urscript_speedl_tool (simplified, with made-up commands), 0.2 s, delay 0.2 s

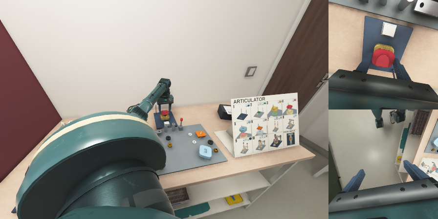R 386 140 -36, 0 100 0, -50 0 86, 110. L 4 437 665, 0 100 0, -98 0 -18, 59. Base. Head 60 32. Camera 512, 0 53 85, 100 0 0

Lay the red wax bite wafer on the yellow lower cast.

right: speedl(in_tool([0.000, 0.000, 0.000, 0.00, 0.00, 0.00]), a=5)
right: rq_move(0)
left: speedl(in_tool([0.000, 0.000, 0.000, 0.00, 0.00, 0.00]), a=5)
left: rq_move(127)
set_base([0.000, 0.000, 0.00])
set_head([0.00, 0.00])
